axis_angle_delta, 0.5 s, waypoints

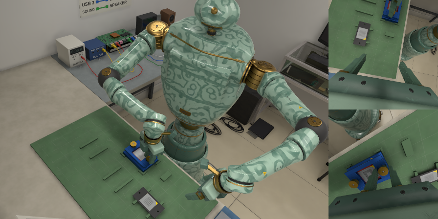R 450 -12 61, 0 0 -100, 48 88 0, 31. L 514 221 142, -12 -48 -87, -97 24 1, 93. Base. Camera 1040 259 935, -68 -28 -68, -49 86 13

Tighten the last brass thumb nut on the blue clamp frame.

right position: -0.2 -0.5 1.8; rotation: -0.18 -0.05 -0.98 0.5; gripper: 4.0
left position: 0.0 -0.1 0.1; rotation: -0.97 0.24 -0.10 0.5
base: 0.0 0.0 0.1
